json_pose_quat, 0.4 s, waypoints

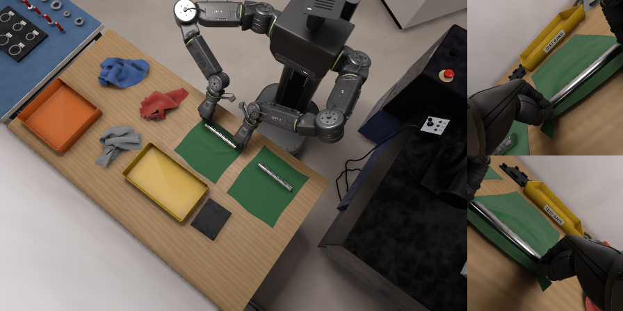R 481 -217 863, 2 0 -100, 100 -9 2, 0, tips 13 34 105, 18 43 106, 3 39 105, -11 38 102, -23 40 92. L 498 -42 863, 1 1 -100, -100 10 -1, 0, tips 14 -35 104, 19 -43 106, 3 -37 105, -10 -38 102, -23 -40 91. Base. Camera 874 176 2095, -24 -16 -96, -55 84 0
{"right": {"position": [0.481, -0.217, 0.863], "rotation": [0.005, 0.739, 0.673, 0.007], "gripper": 0.000, "thumb": [0.013, 0.034, 0.105], "index": [0.018, 0.043, 0.106], "middle": [0.003, 0.039, 0.105], "ring": [-0.011, 0.038, 0.102], "little": [-0.023, 0.040, 0.092]}, "left": {"position": [0.498, -0.042, 0.863], "rotation": [0.007, -0.672, 0.741, -0.003], "gripper": 0.000, "thumb": [0.014, -0.035, 0.104], "index": [0.019, -0.043, 0.106], "middle": [0.003, -0.037, 0.105], "ring": [-0.010, -0.038, 0.102], "little": [-0.023, -0.040, 0.091]}, "base": [0.000, 0.000, 0.000]}

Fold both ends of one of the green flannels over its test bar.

{"right": {"position": [0.484, -0.217, 0.865], "thumb": [0.019, 0.072, 0.080], "index": [0.015, 0.019, 0.093], "middle": [0.005, 0.028, 0.099], "ring": [-0.010, 0.039, 0.102]}, "left": {"position": [0.502, -0.042, 0.865], "rotation": [0.008, -0.672, 0.741, -0.003], "thumb": [0.019, -0.070, 0.081], "index": [0.014, -0.018, 0.091], "middle": [0.005, -0.029, 0.099], "little": [-0.023, -0.041, 0.092]}}
